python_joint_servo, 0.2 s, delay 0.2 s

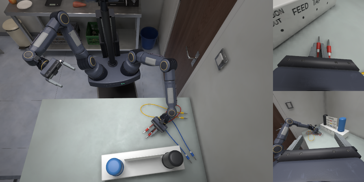R joints 13 -20 -18 104 57 84 90, 344 -265 389, 57 80 -18, 80 -59 -8, 110. L joints 20 52 9 71 39 46 75, 664 188 15, 42 -70 -58, -86 -51 0, 13. Torso joints 401. Base. Camera 881 0 1130, -45 12 -88, 19 98 4
right.servo_j([0.229, -0.353, -0.311, 1.821, 0.988, 1.462, 1.578])
right.gripper.move(0.110)
left.servo_j([0.349, 0.903, 0.156, 1.243, 0.686, 0.794, 1.309])
left.gripper.move(0.013)
torso.move(0.401)
base.move(0.000, 0.000, 0.000)

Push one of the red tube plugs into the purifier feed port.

left.servo_j([0.285, 0.772, 0.137, 1.360, 0.731, 0.661, 1.425])
left.gripper.move(0.000)
